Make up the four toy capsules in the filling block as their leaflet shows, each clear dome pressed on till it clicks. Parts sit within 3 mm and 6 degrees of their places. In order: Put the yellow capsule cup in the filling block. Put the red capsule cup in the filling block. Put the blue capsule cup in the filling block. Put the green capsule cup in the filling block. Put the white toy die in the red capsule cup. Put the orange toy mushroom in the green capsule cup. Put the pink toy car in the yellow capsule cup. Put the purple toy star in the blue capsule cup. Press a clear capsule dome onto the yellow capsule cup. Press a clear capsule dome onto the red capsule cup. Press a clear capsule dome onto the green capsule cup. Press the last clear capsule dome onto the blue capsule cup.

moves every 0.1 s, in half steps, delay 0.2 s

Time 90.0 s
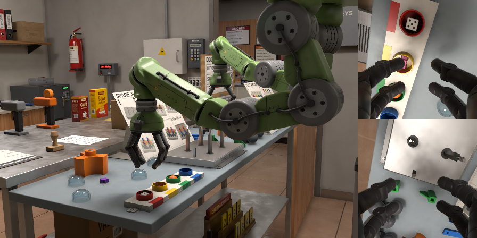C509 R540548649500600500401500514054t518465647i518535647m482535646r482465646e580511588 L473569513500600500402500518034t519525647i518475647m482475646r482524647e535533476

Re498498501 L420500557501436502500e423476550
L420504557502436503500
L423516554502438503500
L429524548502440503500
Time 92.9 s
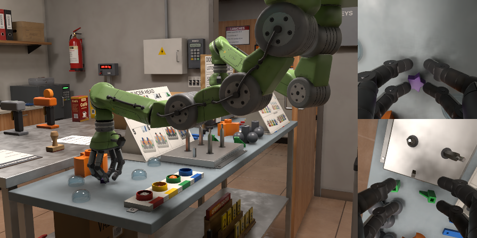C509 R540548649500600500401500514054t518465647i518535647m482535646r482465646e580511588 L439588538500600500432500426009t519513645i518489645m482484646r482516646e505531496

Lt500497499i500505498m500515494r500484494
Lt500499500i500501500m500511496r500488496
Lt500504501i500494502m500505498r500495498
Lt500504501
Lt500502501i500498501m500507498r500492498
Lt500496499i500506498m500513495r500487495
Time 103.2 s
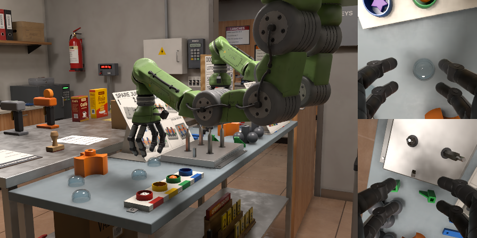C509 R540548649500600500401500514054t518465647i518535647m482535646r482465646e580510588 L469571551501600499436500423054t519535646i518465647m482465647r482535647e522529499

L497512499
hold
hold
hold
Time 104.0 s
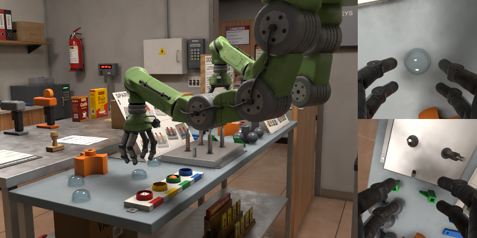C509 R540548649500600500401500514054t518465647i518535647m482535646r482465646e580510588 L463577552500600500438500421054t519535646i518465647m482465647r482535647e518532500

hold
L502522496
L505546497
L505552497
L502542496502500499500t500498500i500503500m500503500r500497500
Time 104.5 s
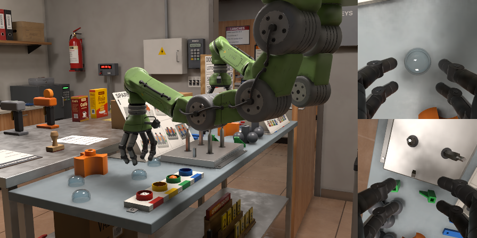C509 R540548649500600500401500514054t518465647i518535647m482535646r482465646e580510588 L463577552500600500438500421054t519535646i518465647m482465647r482535647e519533500

L502532496t500492500i500509500m500508500r500492500
L501522497t500488500i500512500m500512500r500488500
L501512497t500488500i500512500m500512500r500488500
Lt500498500i500505499m500504499r500495499
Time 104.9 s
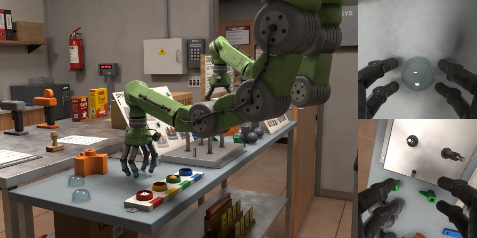C509 R540548649500600500401500514054t518465647i518535647m482535646r482465646e580510588 L464588552501600500438501421048t519532646i518468647m482468647r482532647e519537499

Lt500497498i500508497m500508497r500492497
Lt500493497i500513495m500513495r500486495
Lm500513496
Lr500486496
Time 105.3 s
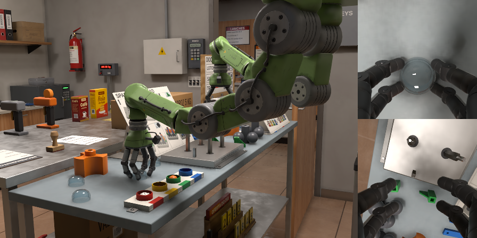C509 R540548649500600500401500514054t518465647i518535647m482535646r482465646e580510588 L464590552500600500438501421033t519525646i518476647m482475646r482526647e520538499

hold
hold
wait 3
L501480497
L502460496
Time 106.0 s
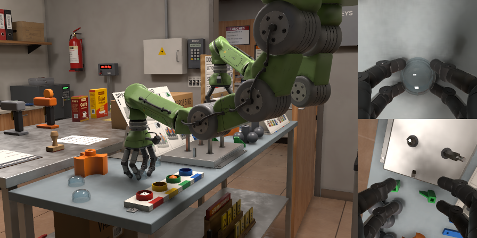C509 R540548649500600500401500514054t518465647i518535647m482535646r482465646e580510588 L464590552500600500438501421031t519523646i518477646m482476646r482525646e520538499

L504436492500498500500m500511497
L509422484500496500500
L519422463500492500500
L529436439499492498500
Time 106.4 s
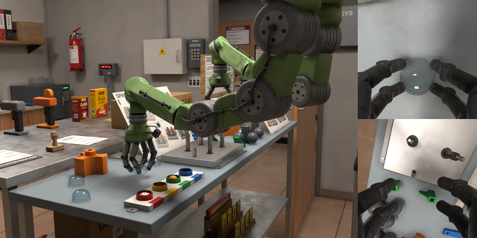C509 R540548649500600500401500514054t518465647i518535647m482535646r482465646e580510588 L464585551500600500438501421031t519523646i518477646m482476646r482525646e520536499

L537458422499492498500
L543476413499490498500
L544492408499490498500
L545500409497492499500
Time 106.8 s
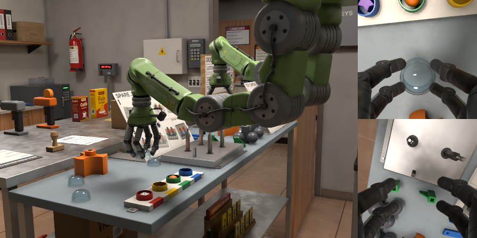C509 R540548649500600500401500514054t518465647i518535647m482535646r482465646e580510588 L469569540500600501443501418030t519523646i518477646m482476646r482525646e525532492

L544508412497492499500
L541518417499490498500
L531532435499492498500
L521540457499494498500
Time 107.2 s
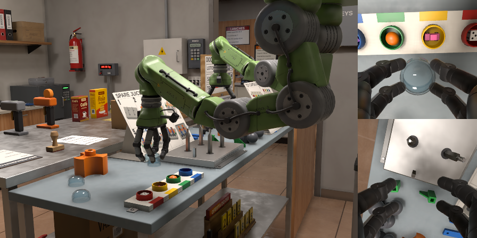C509 R540548649500600500401500514054t518465647i518535647m482535646r482465646e580510588 L478569522499600501449500414030t519523646i518477646m482476646r482525646e537534478

L512530478
L504512492497498499500
L502500499497500499500
hold
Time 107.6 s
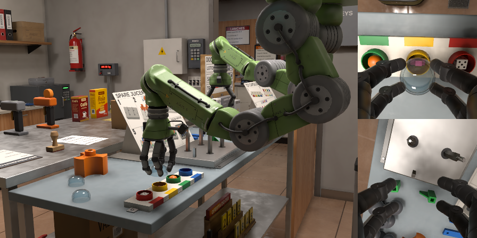C509 R540548649500600500401500514054t518465647i518535647m482535646r482465646e580510588 L483575512500600501453501412030t519523646i518477646m482476646r482525646e544540472

hold
L501514497
L501528497e503514498
L501530497e505510497
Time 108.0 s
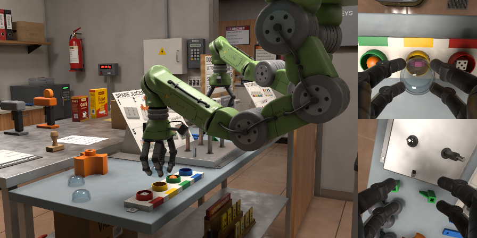C509 R540548649500600500401500514054t518465647i518535647m482535646r482465646e580510588 L483576512500600500453500412030t519523646i518477646m482476646r482525646e544539472

L502522499e505508497
L502514499e503506498
L503510498i500511497e503502498
L502510496
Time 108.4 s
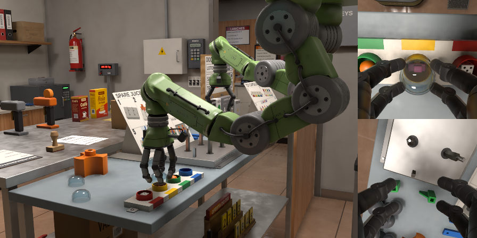C509 R540548649500600500401500514054t518465647i518535647m482535646r482465646e580510588 L483581512500600500453500412031t519524646i518477646m482476646r482525646e544542472

L501512497
L499512498
L501516497
L501522497
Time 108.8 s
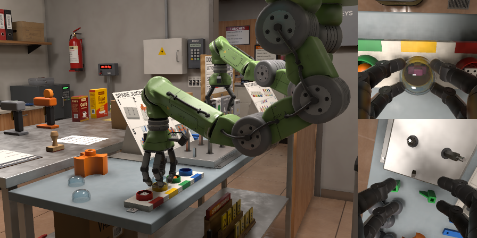C509 R540548649500600500401500514054t518465647i518535647m482535646r482465646e580510588 L483583512500600500453500412031t519524646i518477646m482476646r482525646e545542471

L501526497
L501526497
L501524497
hold
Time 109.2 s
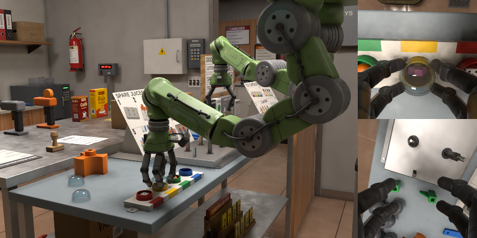C509 R541548648500600500401500514054t518465647i518535647m482535646r482465646e580510588 L483584512499600500453500412031t519524645i518477645m482476645r482525646e545543471

hold
L501508497
L501498497
L502498496
L503498493
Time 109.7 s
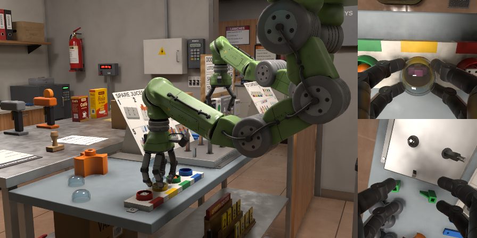C509 R540548649500600500401500514054t518465647i518535647m482535646r482465646e580511588 L483584512500600500453500412031t519524646i518477645m482476645r482526646e545543471

hold
L504500495t500495499i500510498m500509498r500490498
Lt500498499i500503499m500503499r500496499
Lt500501500i500499500m500499500r500501500
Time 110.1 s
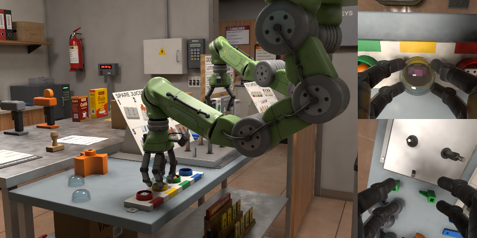C509 R540548649500600500401500514054t518465647i518535647m482535646r482465646e580510588 L483584512500600500453500412032t519524646i518476646m482476646r482526646e545543471

Lt500501500i500499500m500499500r500501500
Lt500502500i500498500m500498500r500502500
Lt500502500i500498500m500498500r500502500
Lt500506500i500493500m500494500r500506500
Lt500507500i500492500m500493500r500507500
Li500493501r500504501
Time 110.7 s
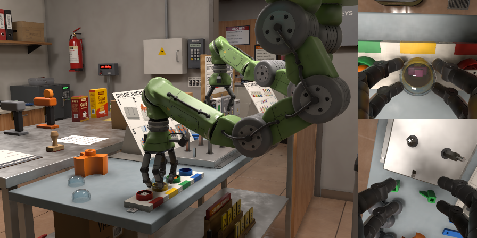C509 R540548649500600500401500514054t518465647i518535647m482535646r482465646e580510588 L483584512500600500453500412038t519527646i518474646m482473646r482529646e545543471

Lt500503501m500496501
L499496498t499502501r500501501
L501482497i500499500r500501500
L499464498
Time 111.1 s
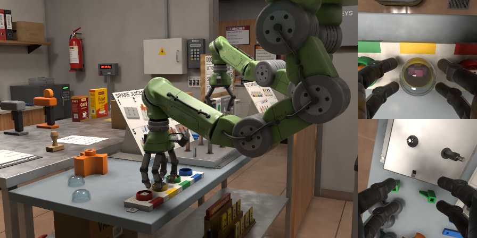C509 R540548649500600500401500514054t518465647i518535647m482535646r482465646e580510588 L483584512500600500453500412052t519534646i518466647m482466646r482534647e545543471

L491442497500498500500
L476430492500496500500
L449438489500494500500
L422454485500492500500
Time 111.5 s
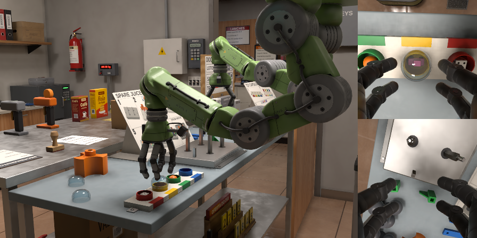C509 R540548649500600500401500514054t518465647i518535647m482535646r482465646e580510588 L482575511500600500454500411053t518534647i518465647m482465647r482535647e544538472

Re498502501 L408470482500492500500e430460521
L406482482500492500500e426470519
L403492481501492502500e424476515
L403500481501492502500e422480514
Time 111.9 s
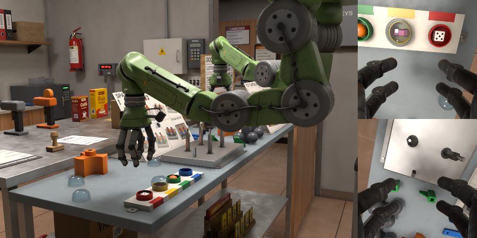C509 R540548649500600500401500514054t518465647i518535647m482535646r482465646e580510588 L465566509501600500459500409053t518534647i518465647m482465647r482535647e532529476

L406504482502494503500e425480510
L406510482502494503500
L408520482499492503500
L419532484499492503500
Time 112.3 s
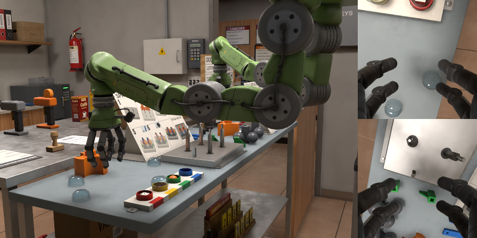C509 R540548649500600500401500514054t518465647i518535647m482535646r482465646e580511588 L444566505501600500463501407053t518534647i518465647m482465647r482535647e516523479

L443546488501494504500
L469550494502496503500
L489534498
L499512498499498503500
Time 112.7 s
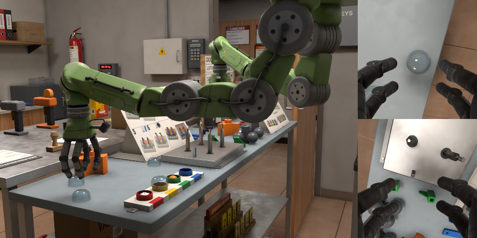C509 R540548649500600500401500514054t518465647i518535647m482535646r482465646e580511588 L429574503501600500468500405053t518534647i518465647m482465647r482535647e502522480

hold
hold
hold
hold
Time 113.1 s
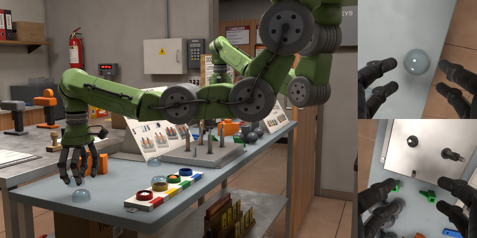C509 R540548649500600500401500514054t518465647i518535647m482535646r482465646e580511588 L428577503500600500469500405053t518534647i518465647m482465647r482535647e501524480

L502500499
L503500501
hold
hold
hold
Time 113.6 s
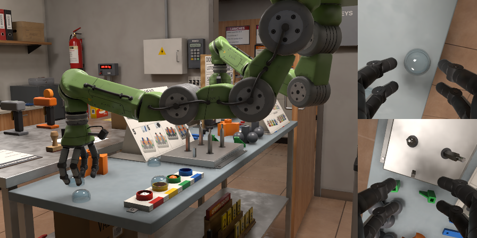C509 R540548649500600500401500514054t518465647i518535647m482535646r482465646e580511588 L428577503500600500469500405053t518534647i518465647m482465647r482535647e501524480

L499522498
L499544498
L502550499
L502544499t500497500i500503500m500503500r500497500
